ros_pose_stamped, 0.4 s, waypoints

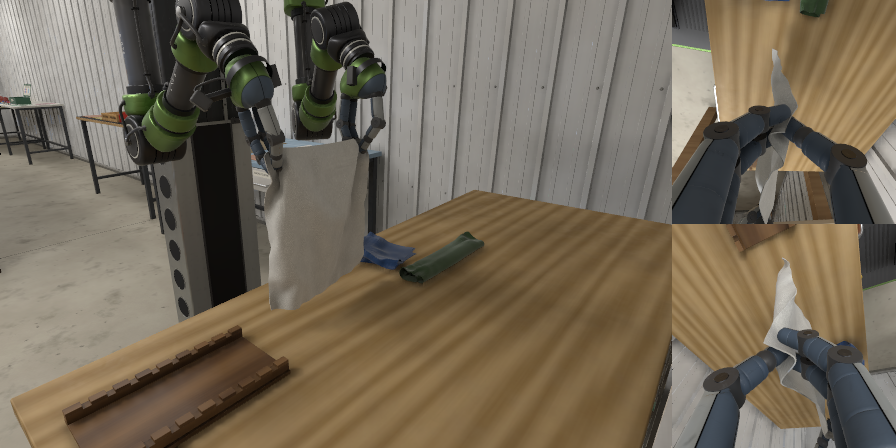R 466 -208 1153, 16 20 -97, -95 29 -10, 0, tips 0 -2 145, 12 3 147, -12 4 147. L 465 -4 1152, 12 -20 -97, 99 10 10, 0, tips 0 4 145, 12 -3 146, -12 -6 148. Base. Camera 974 -609 1279, -65 68 -34, 73 69 -1
right_pose: {position: {x: 0.4660, y: -0.2081, z: 1.1526}, orientation: {x: -0.595, y: 0.793, z: 0.033, w: 0.126}}
right_gripper: {position: 0.0000}
right_thumb: {thumb_x: 0.0000, thumb_y: -0.0020, thumb_z: 0.1450}
right_index: {index_x: 0.0115, index_y: 0.0030, index_z: 0.1469}
right_middle: {middle_x: -0.0115, middle_y: 0.0044, middle_z: 0.1469}
left_pose: {position: {x: 0.4649, y: -0.0042, z: 1.1517}, orientation: {x: 0.668, y: 0.735, z: -0.031, w: 0.112}}
left_gripper: {position: 0.0000}
left_thumb: {thumb_x: 0.0000, thumb_y: 0.0037, thumb_z: 0.1452}
left_index: {index_x: 0.0115, index_y: -0.0028, index_z: 0.1459}
left_middle: {middle_x: -0.0115, middle_y: -0.0058, middle_z: 0.1481}
base: {forward: 0.0000, left: 0.0000, turn_left: 0.000}

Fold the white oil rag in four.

right_pose: {position: {x: 0.4672, y: -0.2060, z: 1.1445}, orientation: {x: -0.605, y: 0.787, z: 0.028, w: 0.115}}
right_thumb: {thumb_x: 0.0000, thumb_y: 0.0274, thumb_z: 0.1238}
right_index: {index_x: 0.0115, index_y: -0.0222, index_z: 0.1322}
right_middle: {middle_x: -0.0115, middle_y: -0.0199, middle_z: 0.1326}
left_pose: {position: {x: 0.4666, y: 0.0007, z: 1.1458}, orientation: {x: 0.672, y: 0.732, z: -0.032, w: 0.107}}
left_gripper: {position: 0.0003}
left_thumb: {thumb_x: 0.0000, thumb_y: -0.0274, thumb_z: 0.1237}
left_index: {index_x: 0.0115, index_y: 0.0199, index_z: 0.1331}
left_middle: {middle_x: -0.0115, middle_y: 0.0214, middle_z: 0.1315}
base: {forward: 0.0000, left: 0.0001, turn_left: 0.000}
